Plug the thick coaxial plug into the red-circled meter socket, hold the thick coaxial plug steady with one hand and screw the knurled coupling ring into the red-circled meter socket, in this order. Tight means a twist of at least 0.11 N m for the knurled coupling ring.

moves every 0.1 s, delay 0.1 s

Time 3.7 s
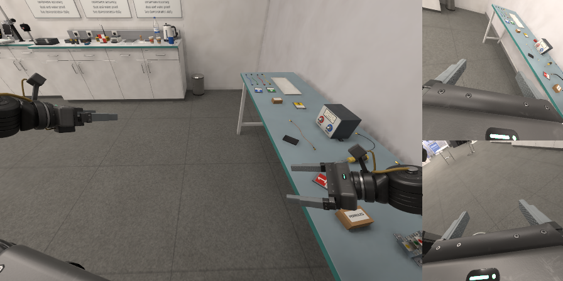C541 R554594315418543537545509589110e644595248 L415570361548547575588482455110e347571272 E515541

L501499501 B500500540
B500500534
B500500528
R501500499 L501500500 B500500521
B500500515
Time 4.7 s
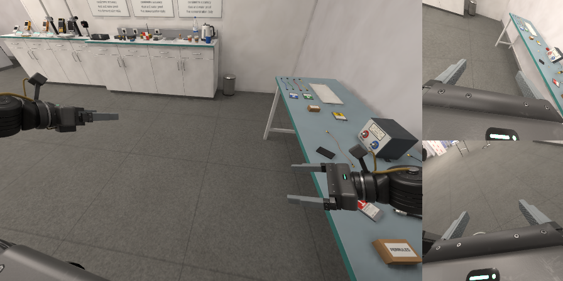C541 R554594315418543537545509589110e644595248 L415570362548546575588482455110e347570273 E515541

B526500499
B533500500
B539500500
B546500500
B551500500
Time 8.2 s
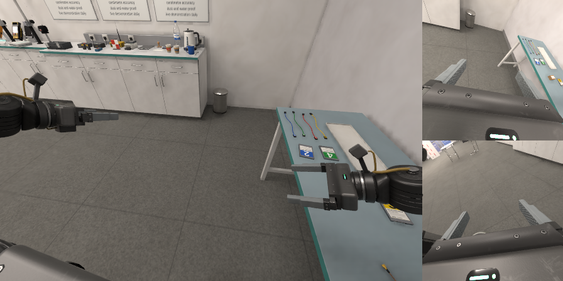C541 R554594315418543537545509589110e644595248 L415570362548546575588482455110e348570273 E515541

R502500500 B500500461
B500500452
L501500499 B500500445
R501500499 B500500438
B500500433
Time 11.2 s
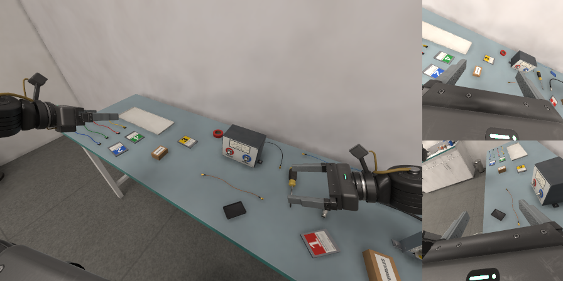C541 R554594315418543537545509589110e644595247 L415570361548547575588482455110e347570272 E515541

hold
E493500
E471502
E437503
E405505
E385506
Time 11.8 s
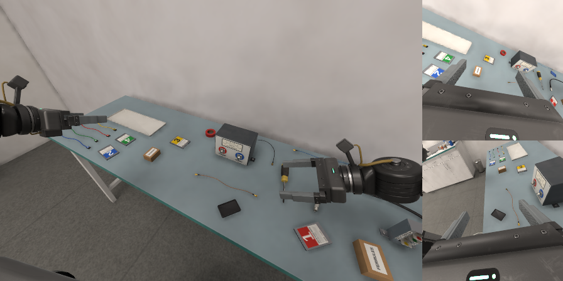C542 R546594320415543529536509593110e641595260 L403570353541547579591482463110e344570258 E510541

E385506
E406505
E441503
hold
hold
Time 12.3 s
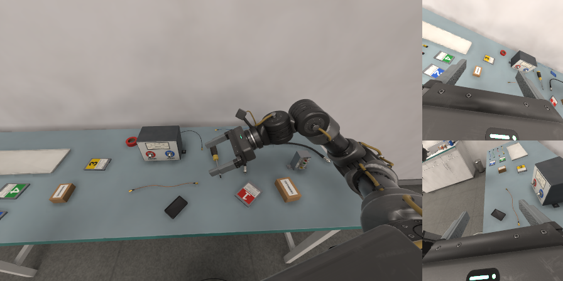C543 R497594331411543485488509599110e609595324 L356569293498547588598482511110e349569181 E482543

hold
hold
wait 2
R504500502498501498483
R508501504494503497466
R515502508489507494500
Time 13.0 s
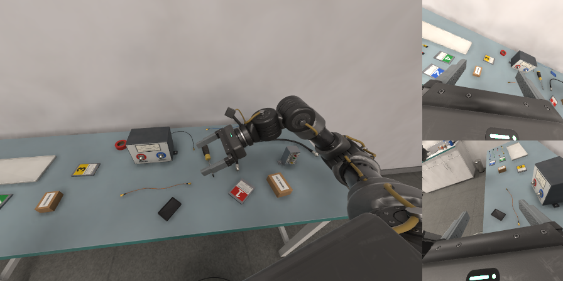C543 R491594331412543479482510598110e603594331 L352569283493547588597482517110e352569171 E478543

R522503511485509491460
R530503515479512487467
R536504518475515484465
R540505520472517482500e522471497
R543506520470518481500e524461497
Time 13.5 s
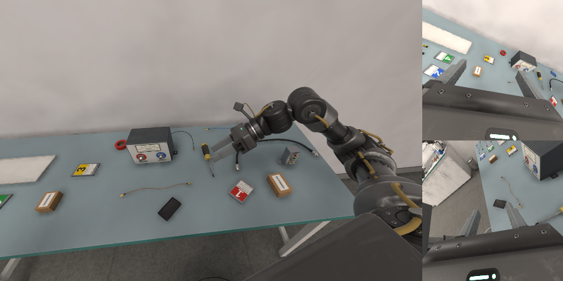C543 R501595336416551480499535594057e610587330 L352569283493547588597482517110e352569171 E478543

R544506521470519481500e524457496
R543505521471520482500e521460494
R543506521473521482500e516464495
R543507521475523482500e514466495
R543508521476525481500e511469495
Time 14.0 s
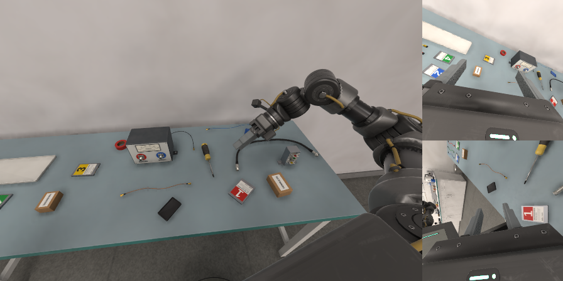C543 R521598346427564476541569560044e621569327 L352569283493547588597482517110e352569171 E478543

R543509521477526481500e508471497
R543509521478527480500e503475499
R542509521479527480500e500476502
R541509521480528481500e499478502
R542509521481529481500e498480503
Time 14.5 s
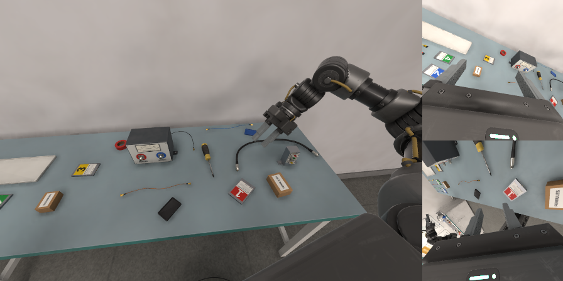C543 R542602356439576477577563506044e625555326 L352569284493547588597482517110e352569171 E478543

R542509521482530481500e496478503
R542510521484531482500e495476502
R541509522486532483500e498478500
R541509522487534483500e496480501
R540509521488534483500e494483503
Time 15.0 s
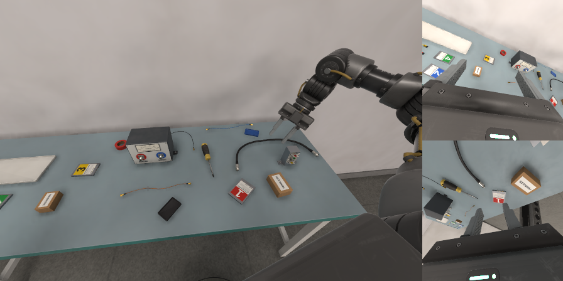C543 R565606367454586480577528443044e624545326 L352569283493547588597482517110e352569171 E478543

R541509521489534483500e493485504
R541509522490534483500e490486506
R541509522491535484500e488487508
R540510522492536485500e487489509
R540510522494536486500e489494508
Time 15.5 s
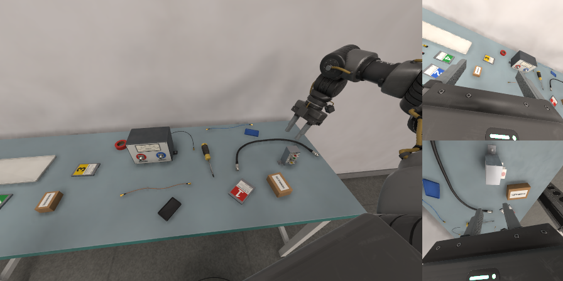C543 R585611378468594486534497406044e620537328 L352569283493547588597482517110e352569171 E478543

R540512522496537486500
R540512522497537487500
R539513522499537488500
R540513522500538488500
R539514521500537488500
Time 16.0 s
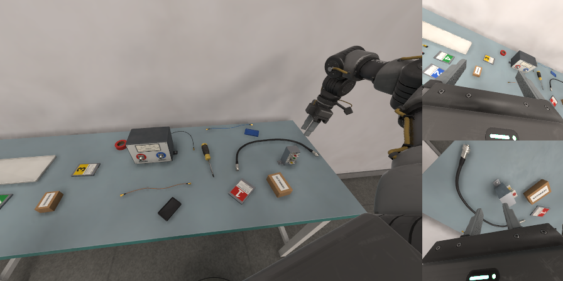C543 R603615387480598493477488403044e615538332 L352569283493547588597482517110e352569171 E478543

R537515520500535489500
R532519517500530491500
R526524513500524492500
R519530508500517494500
R513534505500511496500
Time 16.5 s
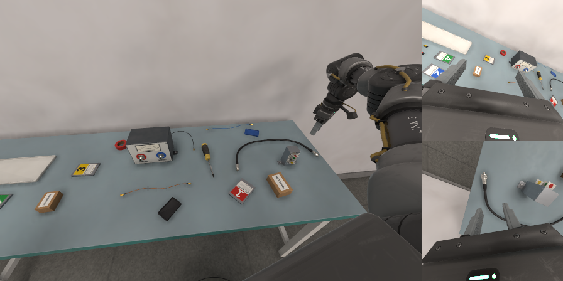C543 R621622396495600500426496433044e607545339 L352569283493547588597482517110e352569171 E478543

R508537501500506498500
R505538499
R502534498
R501527498
R501518499
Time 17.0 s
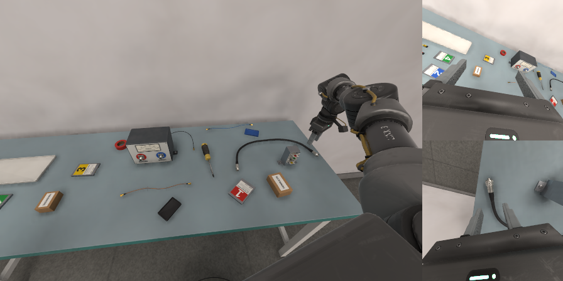C543 R626641397500600499417500444044e603557341 L352569283493547588597482517110e352569171 E478543

R501512499
R500505500
hold
R500500500
hold
hold
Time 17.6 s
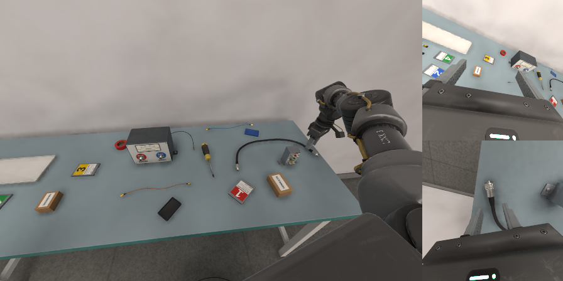C543 R627647397500600500417500444044e603560341 L352569283493547588597482517110e352569171 E478543

R500503499500501500490
R501507497501503500487
R503512495501504500500
R504515494501505500500
R503515496500504500500
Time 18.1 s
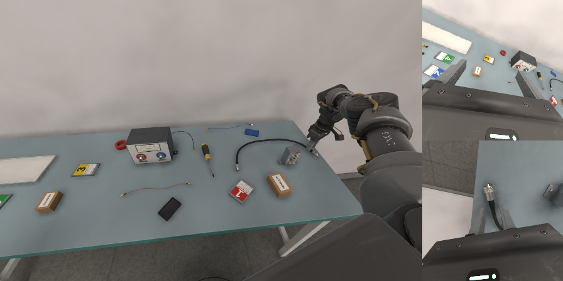C543 R627650395500600501415500447031e606561339 L352569284493547588597482517110e352569171 E478543

R502513497500503500500
R500509500
R499505500
R500503500
hold
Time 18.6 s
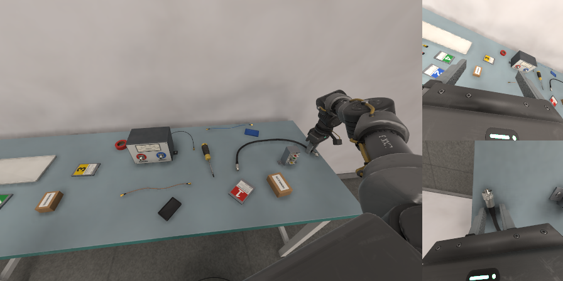C543 R628654395500600501413500450030e606564339 L352569284493547588597482517110e352569172 E478543

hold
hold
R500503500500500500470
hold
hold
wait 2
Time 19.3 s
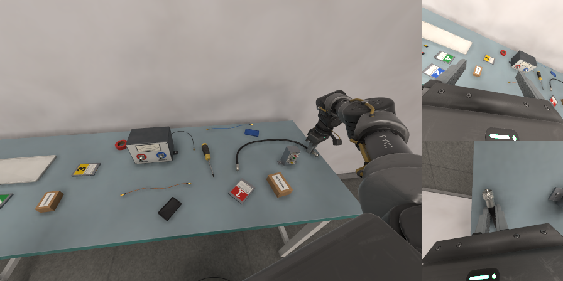C543 R628654395500600501413500450012e607564339 L352569284493547588597482517110e352569172 E478543

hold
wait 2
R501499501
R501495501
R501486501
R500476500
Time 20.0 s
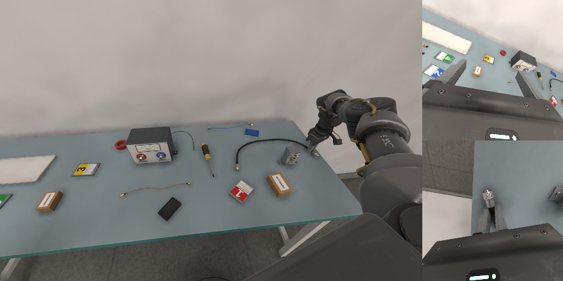C543 R628653394500600501413500450012e607564339 L352569283493547588597482517110e352569171 E478543

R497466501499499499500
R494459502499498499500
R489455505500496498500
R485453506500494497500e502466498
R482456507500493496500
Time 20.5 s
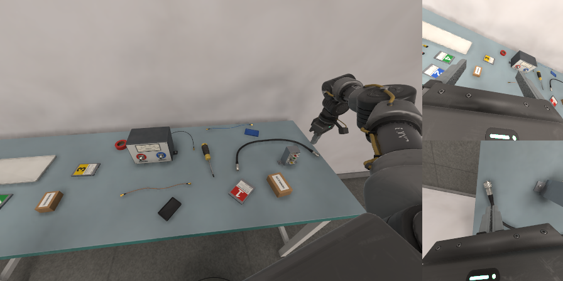C543 R626637396501600500415501448000e609553338 L352569284493547588597482517110e352569171 E478543

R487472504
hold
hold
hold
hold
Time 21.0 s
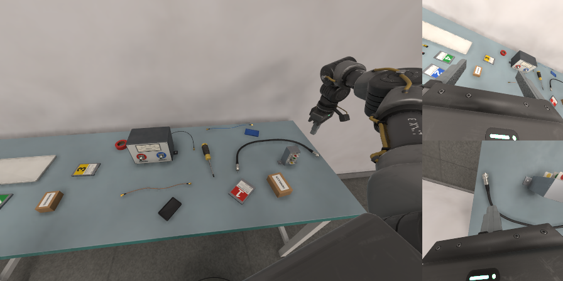C543 R621625397505600501418505443000e609545338 L352569284493547588597482517110e352569171 E478543

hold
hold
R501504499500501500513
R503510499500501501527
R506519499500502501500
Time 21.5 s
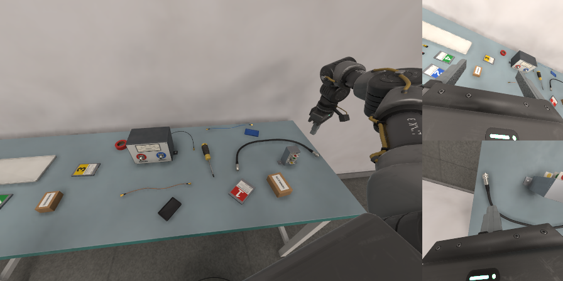C543 R621626397505600501418504443000e608546338 L352569284493547588597482517110e352569171 E478543

R508525499500503502524
R509530498500503502500
R508531497500503502496
R508531497500503502500
R508530497500503502491
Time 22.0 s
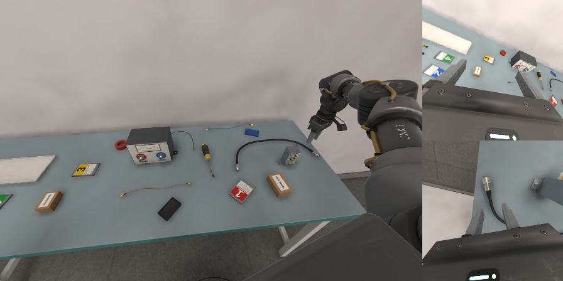C543 R625638396502600500415502447040e608553339 L352569283493547588597482517110e352569171 E478543

R508527495
R507524494
R505519495500501500500
R503515496
R500510499
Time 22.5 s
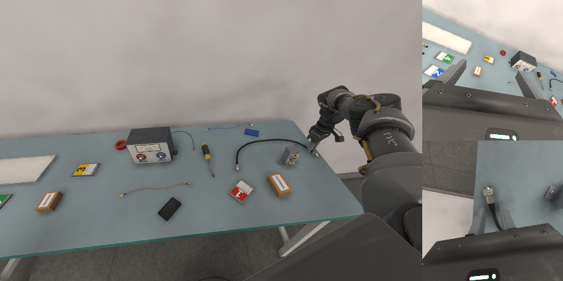C543 R628651394500600500414500449031e607562339 L352569283493547588597482517110e352569171 E478543

R500506500
hold
R500501500
hold
R500500500500500500469
hold
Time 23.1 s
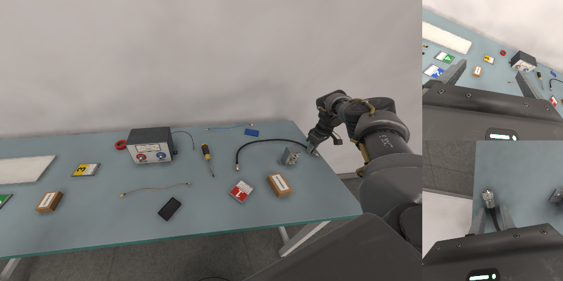C543 R628654394500600500414500450031e606564339 L352569284493547588597482517110e352569171 E478543

hold
hold
hold
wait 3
R500497499
R500493499
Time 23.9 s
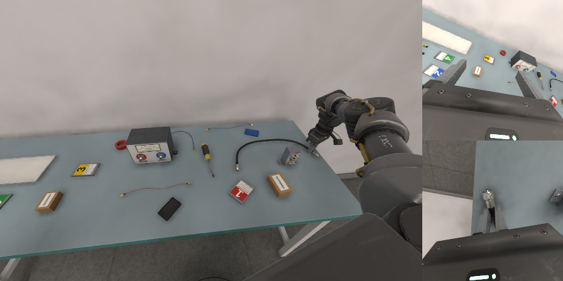C543 R628654394500600500414500450012e606564339 L352569283493547588597482517110e352569171 E478543

R500485500
R500478500501500500500
R498470500
R496463501500499500500
R491458503500497499500
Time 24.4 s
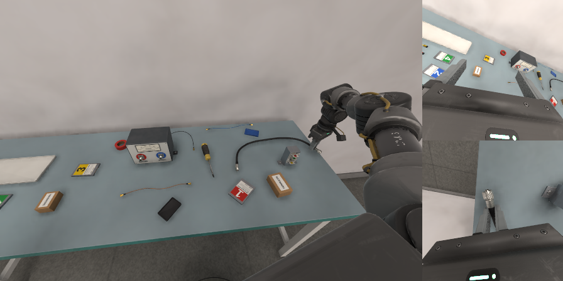C543 R628646394500600501414501450012e610558337 L352569283493547588597482517110e352569171 E478543

R487455505500495497500
R481453507500493496500e498469500
R477452509500492496500e491468503
R474450510500491496500e485465505
R472450511500490495500e481464505
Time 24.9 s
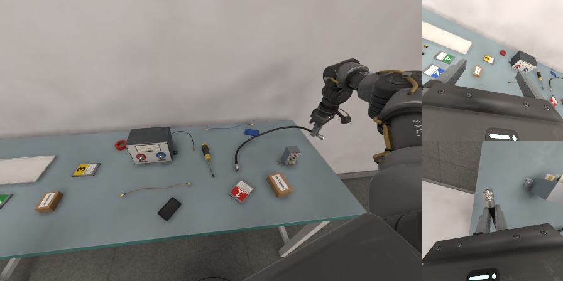C543 R621624397505600501418505442012e610545337 L352569284493547588597482517110e352569171 E478543

R471451509501488495500e483464503
R470451508502485494500e486463499
R469452505503482494500e491464494
R467453503504480494500e494464490
R466455500506478495500e500466486
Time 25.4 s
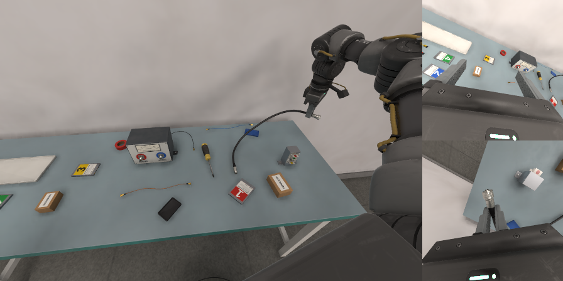C543 R607600401513599506434514426012e603527337 L352569283493547588597482517110e352569171 E478543

R465455499507476495500e502468485
R465455497507474495500e502470484
R464455497507474495500e499472486
R463456498507474495500e496473486
R462456498507474495500e493469485
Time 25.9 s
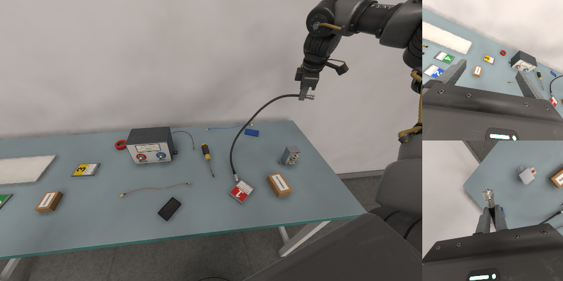C543 R590578400517596524470528409012e603511330 L352569284493547588597482517110e352569171 E478543

R463458497506474494500e492470484
R463459496506474495500e493474485
R464466493505474495500
R465471492505473495500
R466478490504473495500
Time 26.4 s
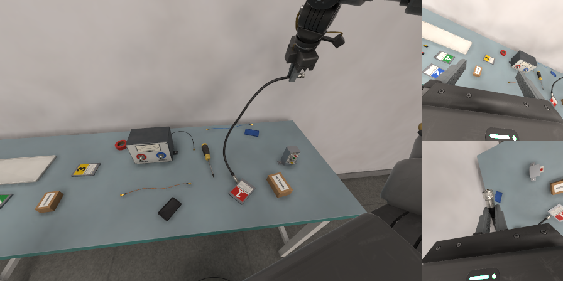C543 R574560399513591539510538408012e600499323 L352569284493547588597482517110e352569171 E478543

R466482489503472495500
R467486487502473495500
R467487486501473495500
R467489485501473496500
R467489485502472496500
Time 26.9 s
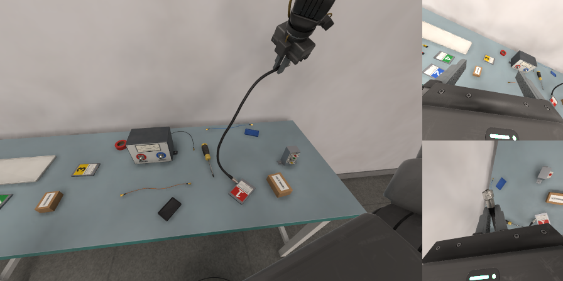C543 R556550393499588548556540427012e600494319 L352569284493547588597482517110e352569171 E478543

R468489485502473495500
R468488485502473495500
R468489485501474495500
R470490485502475495500
R474491487501479496500
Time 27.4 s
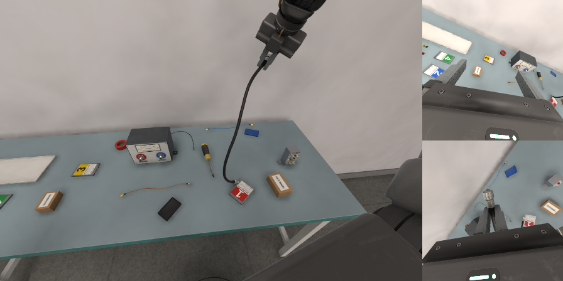C543 R539545386484587547585536462012e599492317 L352569283493547588597482517110e352569171 E478543

R480493490501483497500
R486495493501488498500
R491497496501492499500
R495498497500496499500
hold
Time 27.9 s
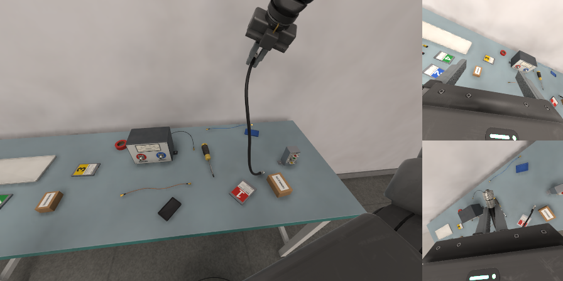C543 R530541381477587544594532487012e597491317 L352569283493547588597482517110e352569171 E478543

hold
hold
hold
hold
hold
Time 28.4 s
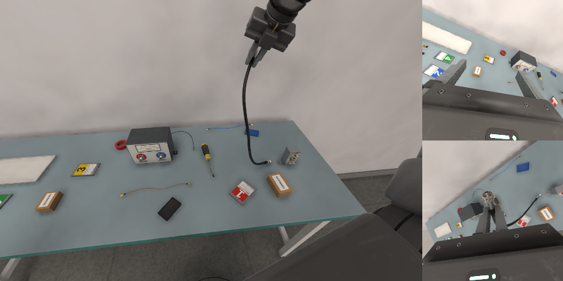C543 R530541381477587543594532488012e597490317 L352569283493547588597482517110e352569171 E478543

hold
hold
hold
hold
hold
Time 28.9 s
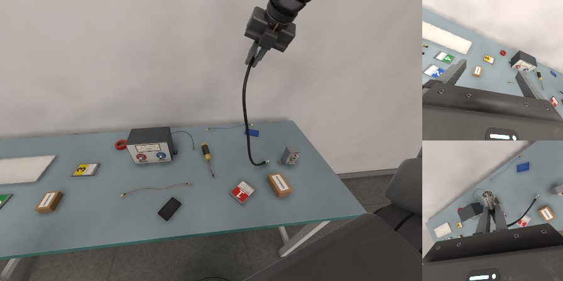C543 R530541381476587543594532487012e597490317 L352569283493547588597482517110e352569171 E478543

hold
hold
hold
hold
hold
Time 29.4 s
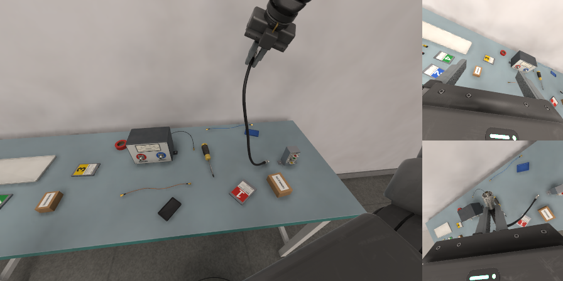C543 R530541381477587543594532487012e597490317 L352569283493547588597482517110e352569171 E478543

hold
hold
hold
hold
hold
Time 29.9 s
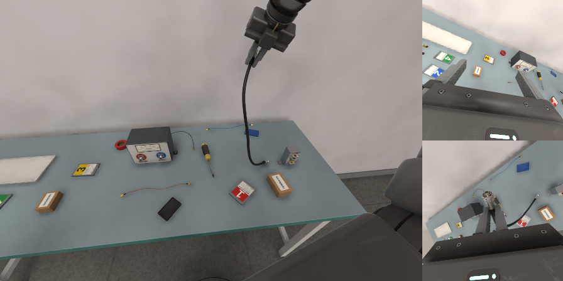C543 R530541381477587543594532487012e597490317 L352569283493547588597482517110e352569171 E478543

R495500499500498500500
R487500498499497499500e491495500
R475500496499495499500e481492502
R463499494499493498500
R452500491499491498500
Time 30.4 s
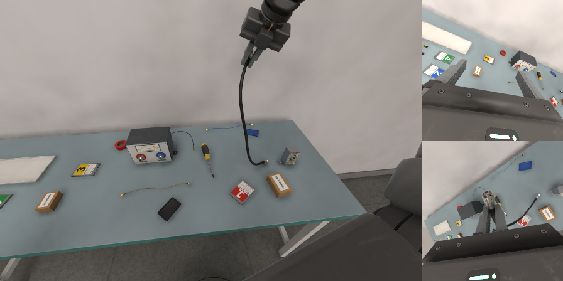C543 R525541380476587542595531491012e593489317 L352569283493547588597483517110e352569171 E478543

R446500490499489497500
R443503489499489497500
R444506489498489497500e456494508
R447513487498490497500e458497508
R451521486498490497500e460501508
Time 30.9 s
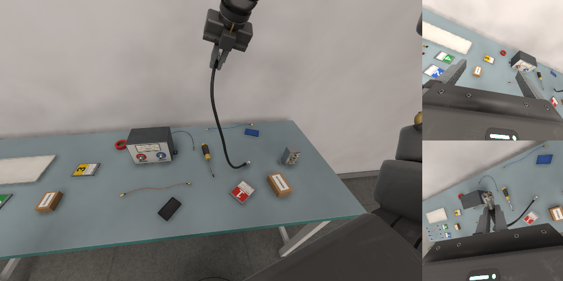C543 R502542376473589537596527505012e574485322 L352569283493547588597482517110e352569171 E478543

R455531483498491497500
R458537482497492496500
R460540481497492496500
R460542481497492495500
R461542481498493495500
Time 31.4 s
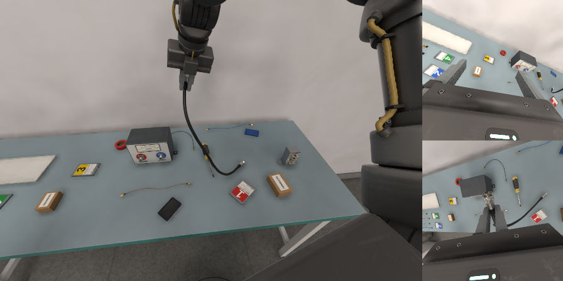C543 R477558368474592528596521520012e554489327 L352569283493547588597482517110e352569171 E478543

R462544481498493495500
R465546482498494496500
R470548484497494495500e460522505
R474551485497495495500e460524504
R477553485497496495500
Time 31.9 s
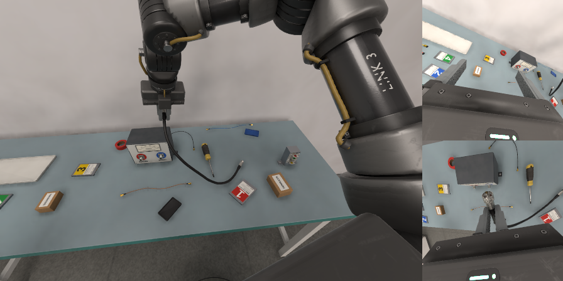C543 R460580359479595522594514530012e534498331 L352569284493547588597482517110e352569171 E478543

R478554485498497495500
R479554486498497494500
R479555486498497494500
R479554486498497494500 L500500500500500500492
R480554487498497495500 L502503502501500501500
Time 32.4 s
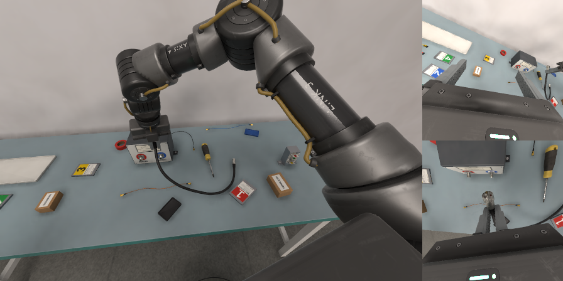C543 R449604353487598516594507534012e514514332 L352569283493547588597482517110e352569171 E478543

R480553488497497495500 L504507504501500501483
R482551491497497496500e472550496 L507514507503501502500
R484548494497498497500e476553496 L510520510504501503492
R487546497496499498500e480554495 L513530514505501505500
R489543499496500498500e481548490 L516535517506500506491
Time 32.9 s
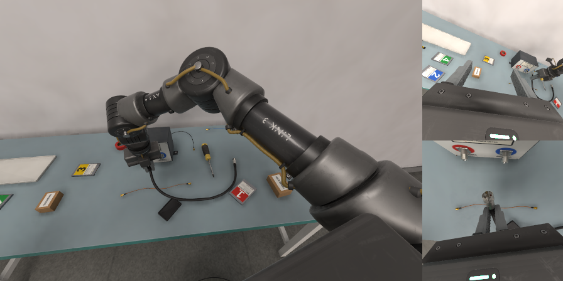C543 R439632347495599510592501539012e498537329 L354574286492544590597484516085e353573171 E478543

R492538500497500498500e483541487 L518539518507501506500
R493532500498500499500e486535488 L518540519508501506493
R496523500 L518540519508501506500
R498517500499500500500 L518539520507501506494
R500511500 L520536524505503504500
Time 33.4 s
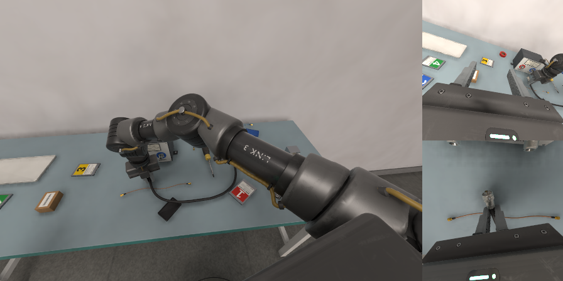C543 R435650346498600505592500539012e491556324 L362593295489533594599493514069e358587170 E478543

R500507500 L520531529502504500494
L521525535497506495500e498522538
R500501501501500500524 L521519539492508491495e486505549
R500500501 L520513542488510488500e480496561
L519508543486510486494e484496570
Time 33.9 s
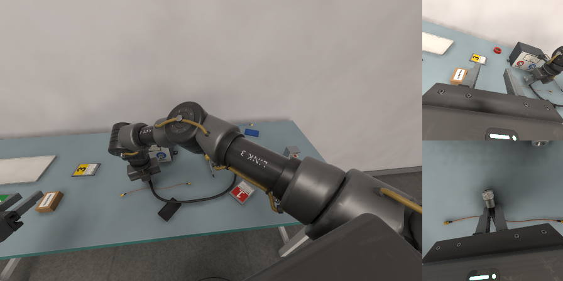C543 R435653346498600504592500539012e489559323 L372607310497533594599490506052e361604185 E478543

R500500501503501502500 L520504545484511483500e488493578
R500499501507501504500 L522502548482512482495e493488585
R501499501515500506500 L523502549480513481500
R501498500522500509500e520497518 L524502549480513481497
R500497500528500512500 L524501547481513481500e504466577
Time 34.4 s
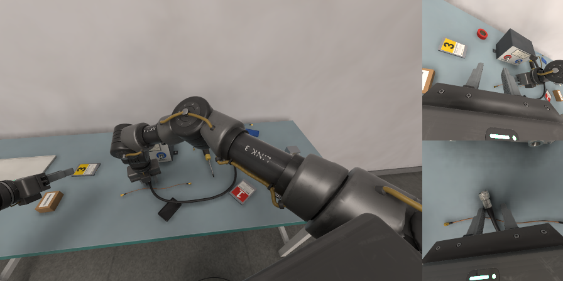C543 R435653347494599514592500539036e493557327 L382611332526554580593463494041e356600222 E478543

R499496501530500513500e510510509 L523501544482512483500e505456570
R498496501531499513500e503518501 L519500539484510485500e507453562
R499496502530500513500e499527496 L515499533487508487500e512458554
R499496502525500511500e494523492 L511499525490506491500e513464541
R499497501518500508500e494520492 L507499516494504494500e511475529
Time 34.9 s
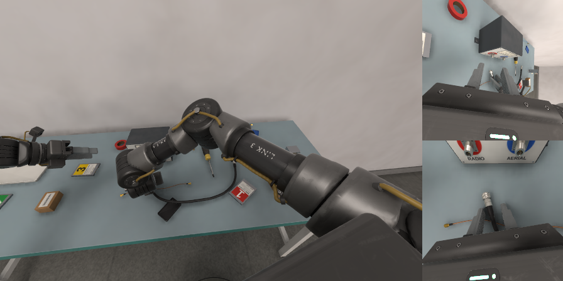C543 R434651347475578558592500539036e497563330 L392611353556561555577436492038e360581256 E478543

R499498500511500504500 L503500508496502497500
L501500503
hold
L500500500
hold
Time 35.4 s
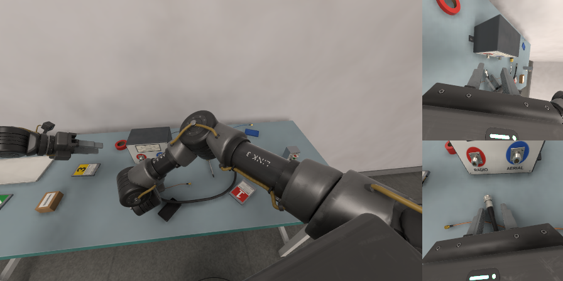C543 R434651347470564570592500539036e496568328 L394611357562561549573432494038e363574264 E478543

hold
R500501499500499500497
R500503499
R500504500500499500500e504507502
R500504500500499500500e505509502
R500503500e504506502
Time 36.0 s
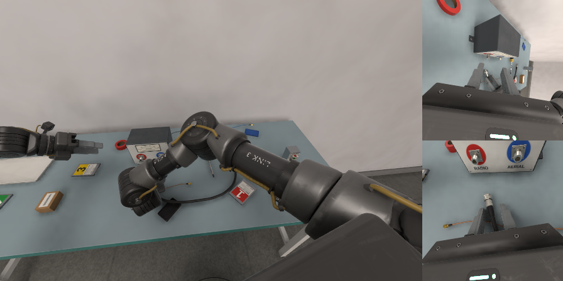C543 R434652347469564570592500540033e496569328 L394611357562561549573432494038e363574264 E478543

Re501502500
hold
hold
hold
R500500500500500500467
hold
